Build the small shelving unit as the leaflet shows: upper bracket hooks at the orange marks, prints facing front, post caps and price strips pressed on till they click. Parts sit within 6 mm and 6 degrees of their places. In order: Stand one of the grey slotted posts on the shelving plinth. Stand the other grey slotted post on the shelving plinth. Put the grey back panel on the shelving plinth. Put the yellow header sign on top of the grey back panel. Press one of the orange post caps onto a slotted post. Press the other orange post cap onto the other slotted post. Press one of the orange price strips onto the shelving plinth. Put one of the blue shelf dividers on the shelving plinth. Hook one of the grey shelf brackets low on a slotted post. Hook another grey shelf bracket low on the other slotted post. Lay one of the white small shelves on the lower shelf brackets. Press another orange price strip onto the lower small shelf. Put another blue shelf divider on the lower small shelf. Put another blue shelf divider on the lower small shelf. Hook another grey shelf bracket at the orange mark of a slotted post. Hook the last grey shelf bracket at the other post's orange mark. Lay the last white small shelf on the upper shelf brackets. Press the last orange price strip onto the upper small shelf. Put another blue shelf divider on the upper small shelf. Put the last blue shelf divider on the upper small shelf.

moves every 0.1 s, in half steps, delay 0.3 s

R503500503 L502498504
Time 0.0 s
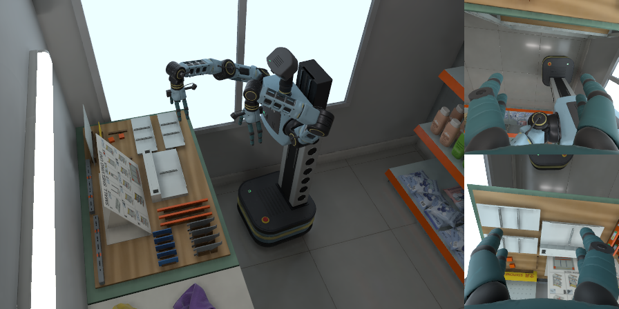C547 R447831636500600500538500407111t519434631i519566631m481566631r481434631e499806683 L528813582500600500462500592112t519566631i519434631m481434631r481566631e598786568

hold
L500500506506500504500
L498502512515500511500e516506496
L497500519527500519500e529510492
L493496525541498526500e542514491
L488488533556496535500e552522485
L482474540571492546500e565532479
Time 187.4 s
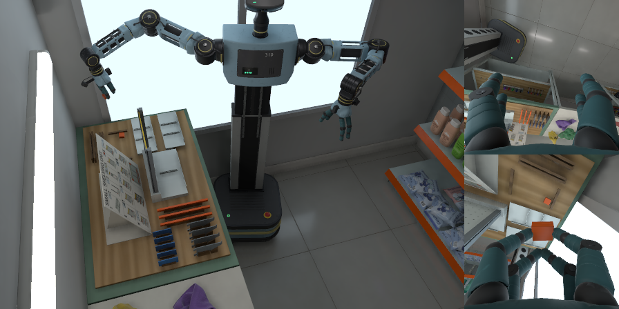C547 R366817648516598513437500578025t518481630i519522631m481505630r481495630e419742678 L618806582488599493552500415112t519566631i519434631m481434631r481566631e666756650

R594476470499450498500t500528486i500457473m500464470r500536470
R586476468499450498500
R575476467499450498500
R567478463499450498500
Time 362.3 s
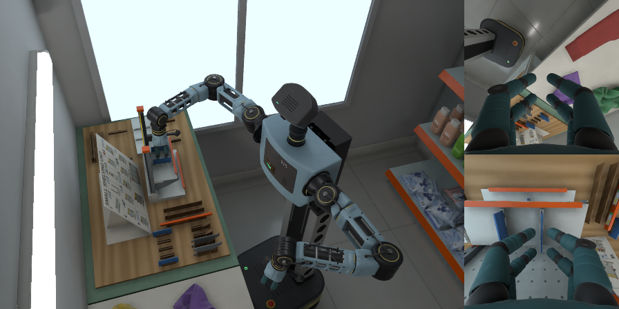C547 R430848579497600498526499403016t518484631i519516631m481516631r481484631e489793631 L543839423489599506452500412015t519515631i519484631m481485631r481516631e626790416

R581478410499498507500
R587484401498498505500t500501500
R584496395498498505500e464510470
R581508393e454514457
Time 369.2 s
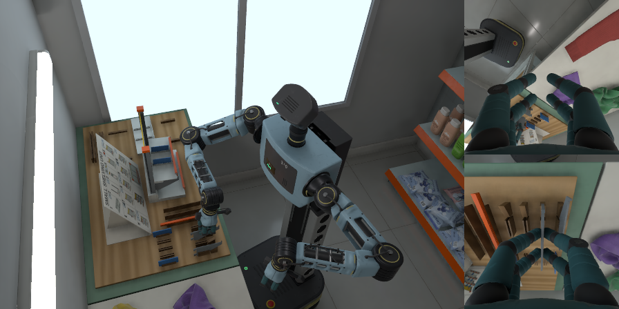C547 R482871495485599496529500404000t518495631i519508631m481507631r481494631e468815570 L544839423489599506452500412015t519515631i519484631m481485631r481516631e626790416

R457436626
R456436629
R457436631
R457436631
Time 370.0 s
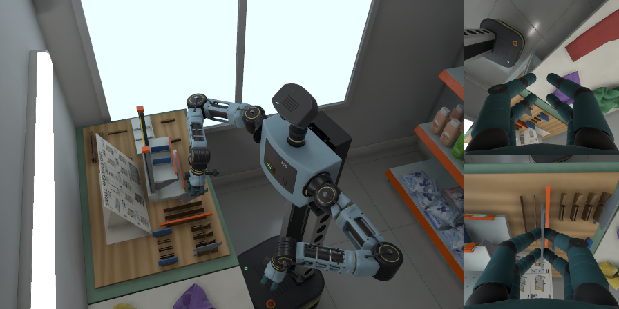C547 R469852532485599495528499404000t518495631i519508631m481507631r481494631e472803608 L544839423489599506452500412015t519515631i519484631m481485631r481516631e626790416

R452446635
R450452636
R450456636501502502500
R449460636e594478549
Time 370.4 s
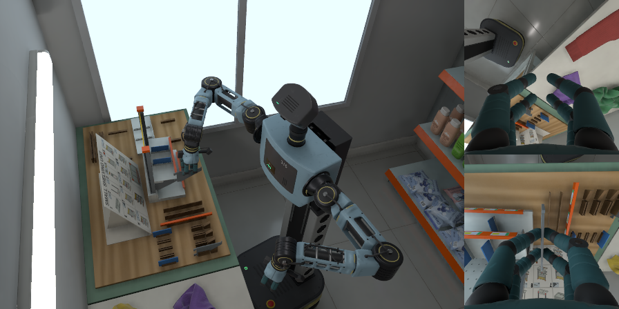C547 R461843553485599495528499404000t518495631i519508631m481507630r481494631e486794628 L544839423489599506452500412015t519515631i519484631m481485631r481516631e626790416

R449464638e582486535
R448470639500502500500e570494527
R448474639
R446474640
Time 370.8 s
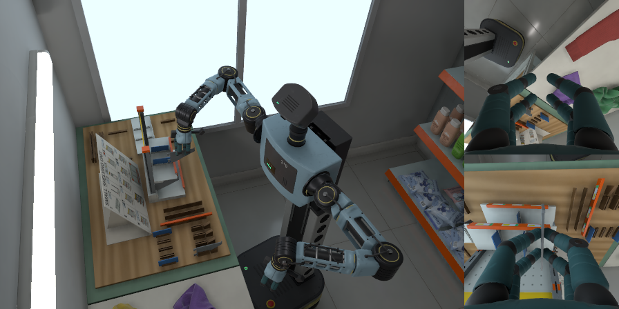C547 R453836575485599495528499404000t518495631i519508631m481507630r481494631e503787639 L544839423489599506452500412015t519515631i519484631m481485631r481516631e626790416

R448476639503502501500
R445484638
R441496633503502501500
R439510614
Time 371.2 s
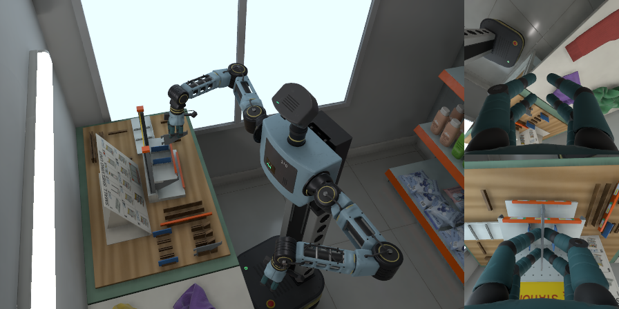C547 R443831597485599494527498404000t518495631i519508631m481507630r481494631e513786643 L543839423489599506452500412015t519515631i519484631m481485631r481516631e626790416

R437522589
R440526553503502501500
R445524525
R462516507
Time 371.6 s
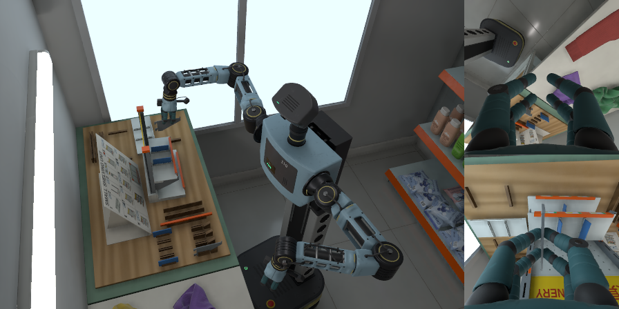C547 R433831617486599494526498404000t518495631i519508631m481507630r481494631e514786643 L544839423489599506452500412015t519515631i519484631m481485631r481516631e626790416

R480508500
hold
hold
hold
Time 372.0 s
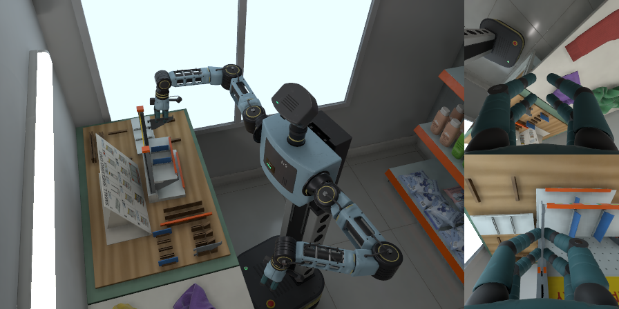C547 R425835622486599495526499403000t518495631i519508631m481507630r481494631e508787641 L543839423489599506452500412015t519515631i519484631m481485631r481516631e626790416

hold
hold
hold
R503498497t500519489i500468478
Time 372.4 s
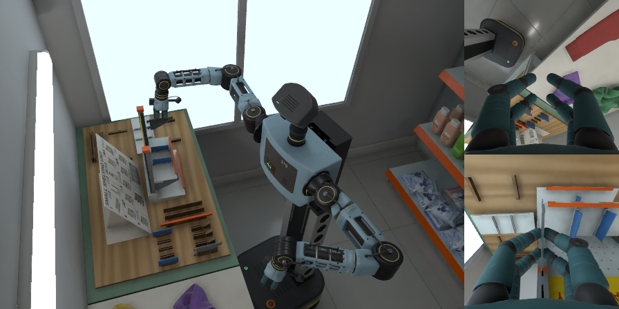C547 R425835622485599496526500403000t518495631i519508631m481507630r481494631e507787641 L544839423489599506452500412015t519515631i519484631m481485631r481516631e626790416

hold
hold
hold
hold
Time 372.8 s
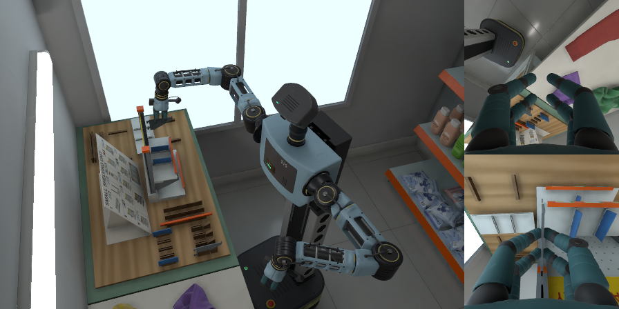C547 R424835622485599496526500403000t518495631i519507631m481507630r481494631e507787641 L543839423489599506452500412015t519515631i519484631m481485631r481516631e626790416

R499498498498500501500
R495496498
R495496498497500499500
hold
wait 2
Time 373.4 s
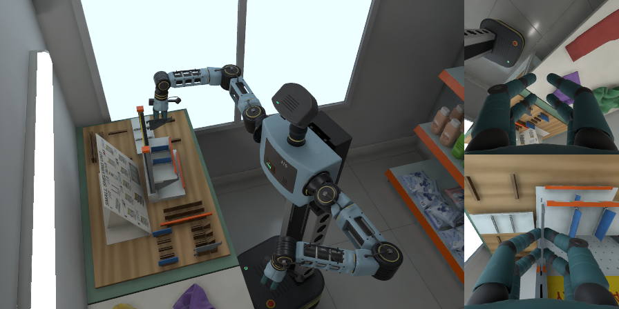C547 R424835621485599495526499403000t518495631i519507631m481507630r481494631e506787641 L543839423489599506452500412015t519515631i519484631m481485631r481516631e626790416

R504498500
hold
hold
hold
R503498501
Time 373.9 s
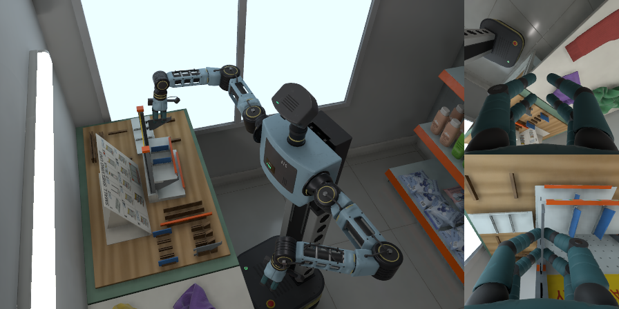C547 R423835621486599494526498403000t518495631i519507631m481507630r481494631e506787641 L543839423489599506452500412015t519515631i519484631m481485631r481516631e626790416

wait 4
R503498501
hold
hold
R500498500
R497498499
R495498498
R493500499
hold
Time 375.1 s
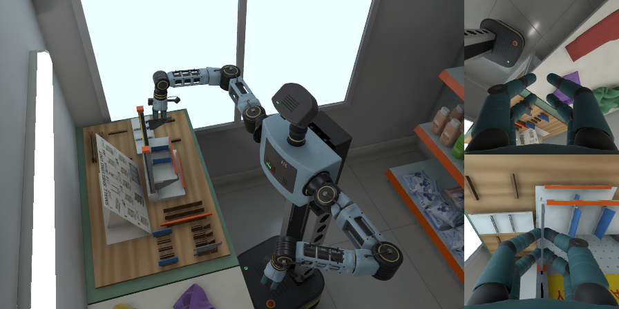C547 R424835621486599494526498403000t518495631i519507631m481507630r481494631e506787641 L543839423489599506452500412015t519515631i519484631m481485631r481516631e626790416

hold
hold
hold
R497498497
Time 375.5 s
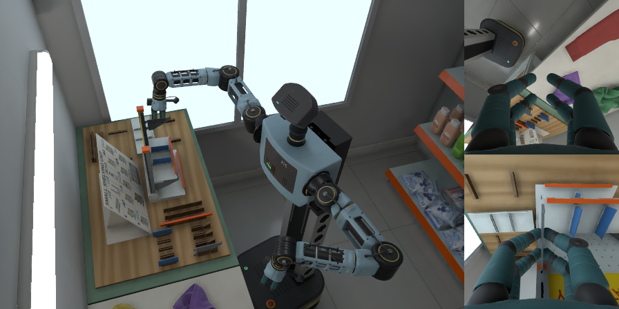C547 R422835621486599494526498403000t518495631i519507631m481507630r481494631e505787640 L543839423489599506452500412015t519515631i519484631m481485631r481516631e626790416

R490498496
R490504496
R492510497
R497516499
R500516500
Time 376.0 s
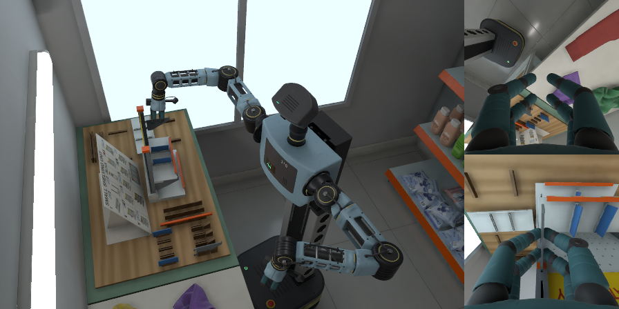C547 R421835621486599494526498403000t518495631i519507631m481507630r481494631e504788640 L544839423489599506452500412015t519515631i519484631m481485631r481516631e626790416

R502512499t500519490m500471480
hold
hold
R503500501
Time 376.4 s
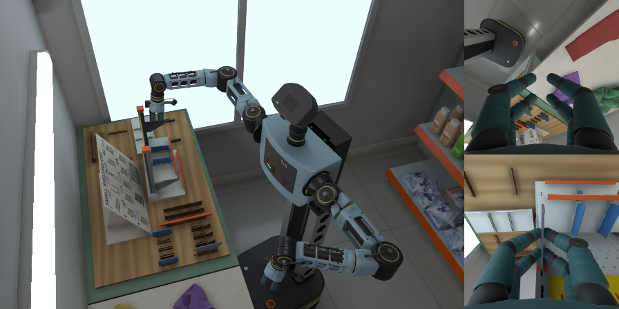C547 R420838621486599494526498403000t518495631i519507631m481507630r481494631e503788639 L543839423489599506452500412015t519515631i519484631m481485631r481516631e626790416

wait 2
Rt500510496i500482491m500484492r500515492
Rt500501500i500501500m500499500r500499500
Rt500498500i500502500m500502500r500498500
Rt500496500i500504500m500504500r500496500
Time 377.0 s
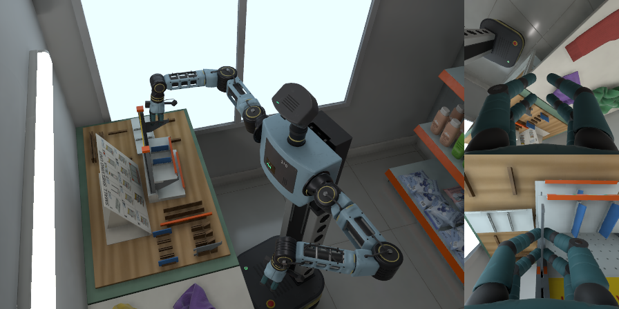C547 R420838621486599494526498403000t518494631i519507631m481507630r481494631e503788639 L543839423489599506452500412015t519515631i519484631m481485631r481516631e626790416

Rt500491499i500507499m500509499r500492499
Rt500491499i500507499m500510500r500491500
Rt500494499i500504499m500505500r500495500
Rt500498500
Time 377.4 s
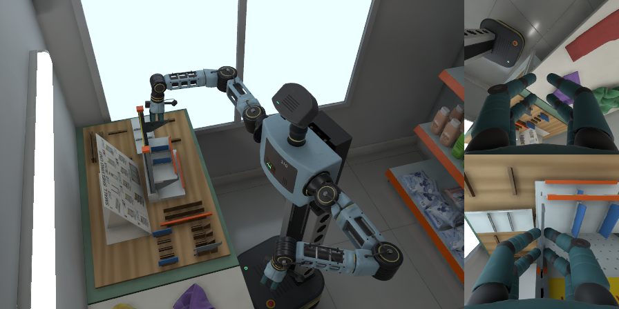C547 R420838621486599494526498403003t518491632i519511632m481510631r481490631e503788639 L543839423489599506452500412015t519515631i519484631m481485631r481516631e626790416

R504486500m500499500
R507466501
R510448502
R510440502
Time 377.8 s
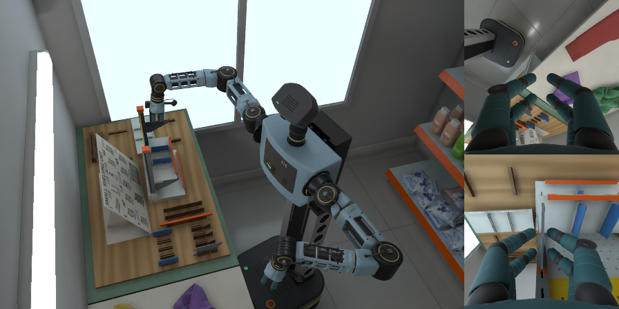C547 R420838621486599494526498403015t518484631i519516631m481516631r481484631e503788639 L543839423489599506452500412015t519515631i519484631m481485631r481516631e626790416

R510450502
R507468501
hold
hold
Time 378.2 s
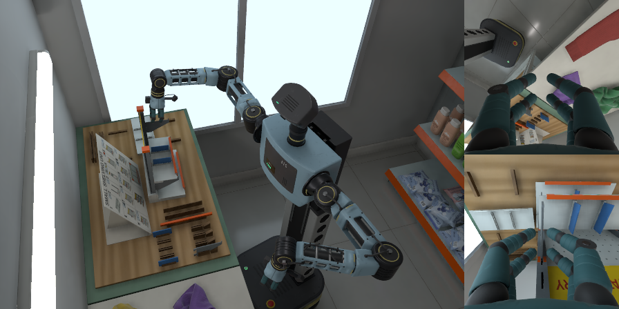C547 R421831621485599494526498403015t518484631i519516631m481516631r481484631e503787639 L543839423489599506452500412015t519515631i519484631m481485631r481516631e626790416

hold
hold
R507472501
R514444496
R528420478e500502500
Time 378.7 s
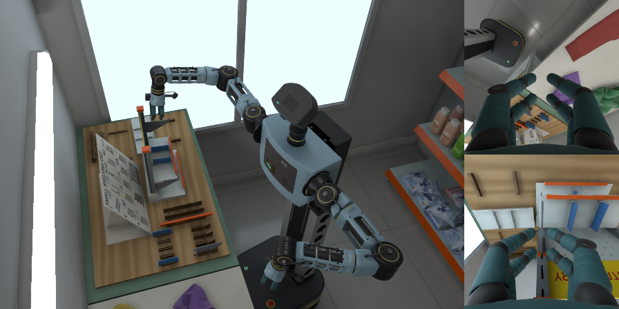C547 R421828621486599494526498403015t518484631i519516631m481516631r481484631e503787639 L543839423489599506452500412015t519515631i519484631m481485631r481516631e626790416

R543418452e500504500
R552448422e503506503
R557486398500500500500
R557520383
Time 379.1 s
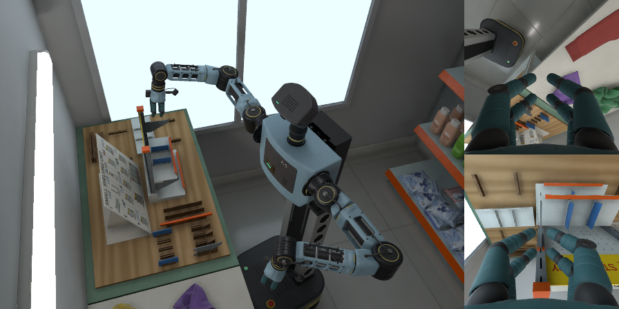C547 R423821620485599494526498403015t518484631i519516631m481516631r481484631e503787639 L543839423489599506452500412015t519515631i519484631m481485631r481516631e626790416

R559540376
R559550376
R559554376497498499500
R559556376
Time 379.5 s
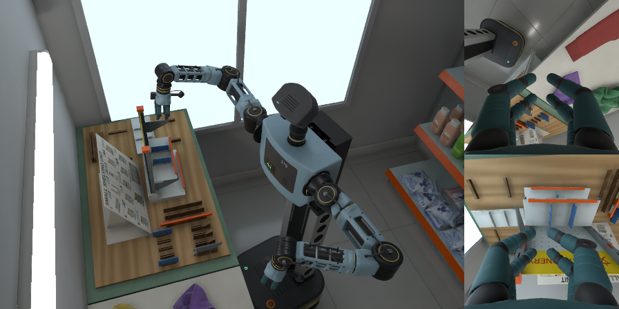C547 R431816606485599495526499403015t518484631i519516631m481516631r481484631e504788640 L544839423489599506452500412015t519515631i519484631m481485631r481516631e626790416

R559556376
R559556376
R557556377
R557556377
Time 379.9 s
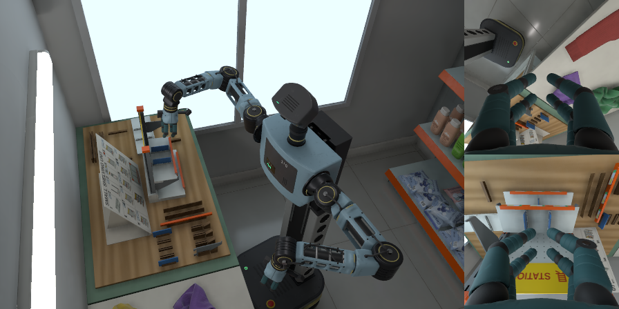C547 R440824586484599496526500403015t518484631i519516631m481516631r481484631e503788639 L544839423489599506452500412015t519515631i519484631m481485631r481516631e626790416

R557556377
R559556378
R559556378
R559556378500498500500
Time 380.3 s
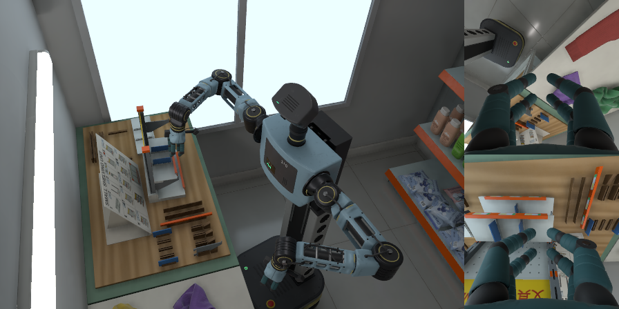C547 R450835563485599495526500403015t518484631i519516631m481516631r481484631e491791632 L544839423489599506452500412015t519515631i519484631m481485631r481516631e626790416

R558558378e422540401
R558558378e429540391
R558558380
R559558382
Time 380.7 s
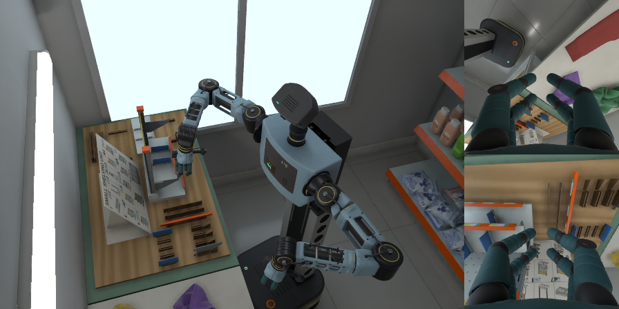C547 R458843546485599496526500403015t518484631i519516631m481516631r481484631e481795623 L544839423489599506452500412015t519515631i519484631m481485631r481516631e626790416

R559558382498498501500
R559558382
R561560381
R559560382
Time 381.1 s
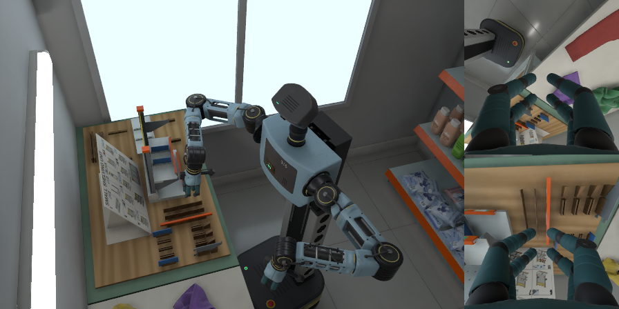C547 R467852526485599496527500404015t518484631i519516631m481516631r481484631e470802604 L544839423489599506452500412015t519515631i519484631m481485631r481516631e626790416

R560560384498498501500e503534373
R557560387e514532377
R555556393
R545546412
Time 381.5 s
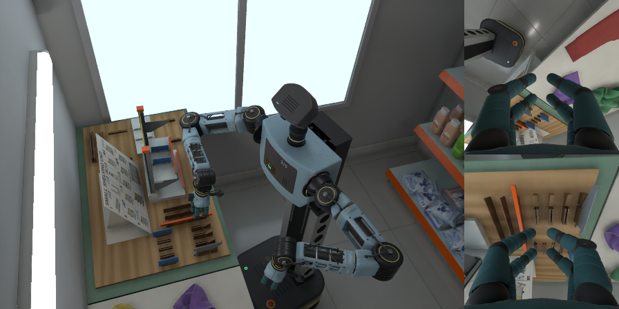C547 R476862506485599496527501404015t518484631i519516631m481516631r481484631e467810583 L544839423489599506452500412015t519515631i519484631m481485631r481516631e626790416

R535534433
R522522460
hold
hold
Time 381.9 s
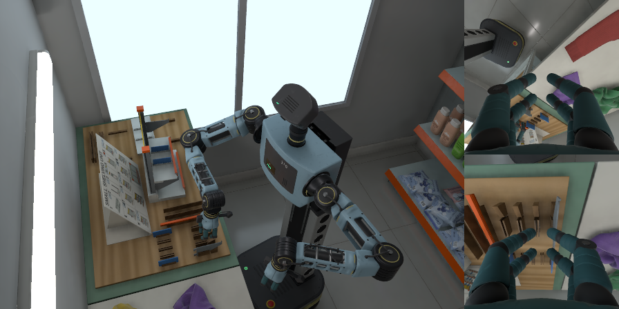C547 R485871488485599497528501404015t518484631i519516631m481516631r481484631e470815563 L544839423489599506452500412015t519515631i519484631m481485631r481516631e626790416

hold
hold
hold
hold
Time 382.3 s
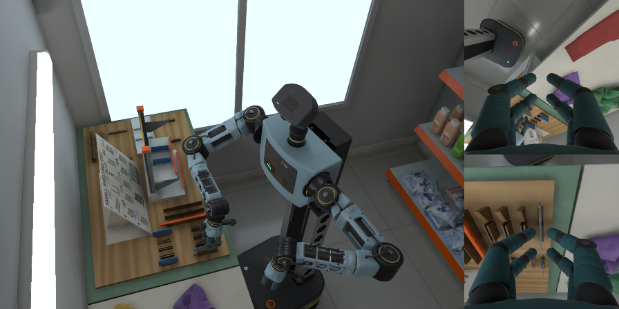C547 R488874483485599496528500404015t518484631i519516631m481516631r481484631e472817558 L544839423489599506452500412015t519515631i519484631m481485631r481516631e626790416

hold
R498500505
hold
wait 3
R499512503
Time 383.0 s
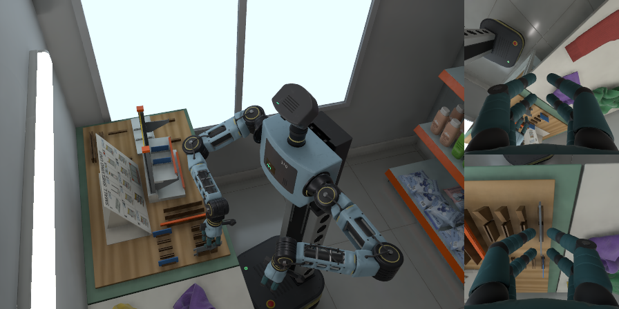C547 R487874483485599496528500404015t518484631i519516631m481516631r481484631e472817558 L544839423489599506452500412015t519515631i519484631m481485631r481516631e626790416

R496526502
R494540502
R494546502500498500500
R494544502
R496538502
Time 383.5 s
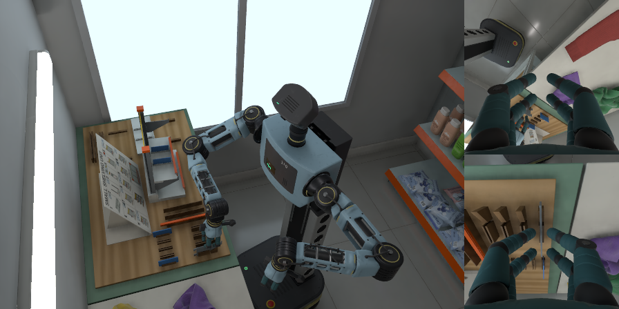C547 R487876483485599496528500404015t518484631i519516631m481516631r481484631e472818558 L544839423489599506452500412015t519515631i519484631m481485631r481516631e626790416

R497524503
hold
hold
Rt500505500i500496500m500496500r500504500
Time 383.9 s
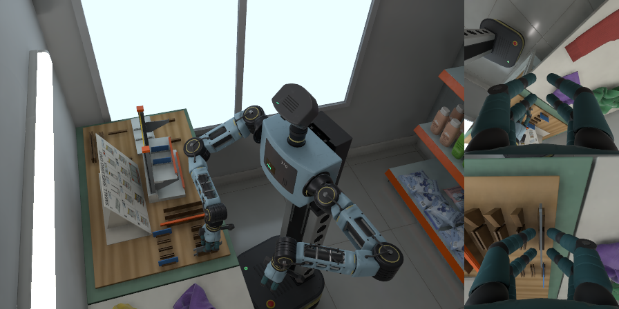C547 R486883483485599496529501404015t518484631i519516631m481516631r481484631e473820558 L544839423489599506452500412015t519515631i519484631m481485631r481516631e626790416

R501500502
Rt500505500m500496500r500504500
Rt500505500i500496500m500496500r500504500
Rt500505500i500496500m500496500r500504500
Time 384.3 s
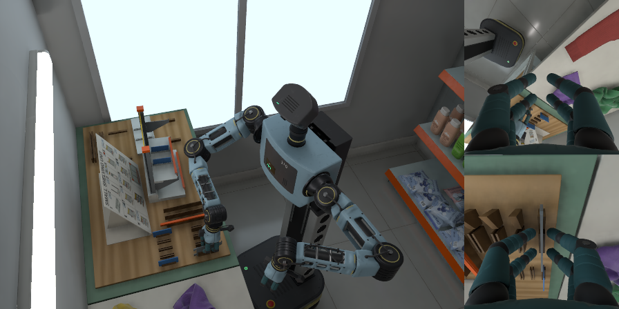C547 R486885483485599496529500404012t518486631i519514631m481515631r481486631e473821559 L544839423489599506452500412015t519515631i519484631m481485631r481516631e626790416

Rt500505500m500496500r500504500
Rt500505500i500496500m500496500r500504500
Rt500500499i500501500m500496500r500504500
Rt500502499i500499500m500499500r500501500
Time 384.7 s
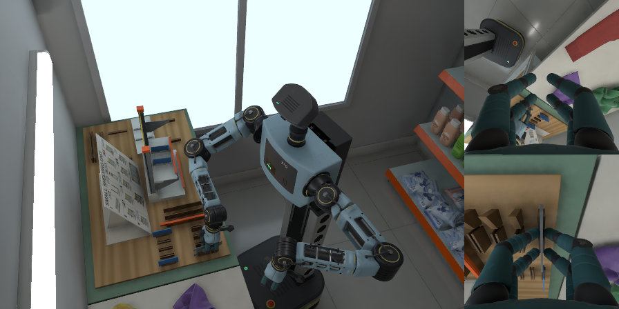C547 R486885483485599496529500404002t518491631i519510631m481511631r481490631e473821559 L544839423489599506452500412015t519515631i519484631m481485631r481516631e626790416

Rt500510495i500487494m500488494r500512494
Rt500517492i500476487m500477487r500523487
Rt500521488i500470481m500471481r500529481
hold
hold
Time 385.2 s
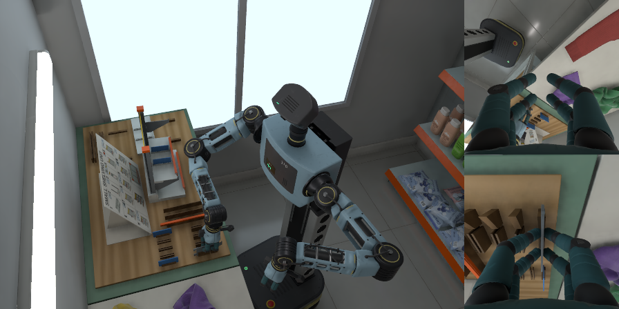C547 R486885483485599496529500404000t518494631i519508631m481508631r481493631e473821559 L544839423489599506452500412015t519515631i519484631m481485631r481516631e626790416

R501496502r500527482
R501482502
R501466502
R501452502
R501444502
R501446502
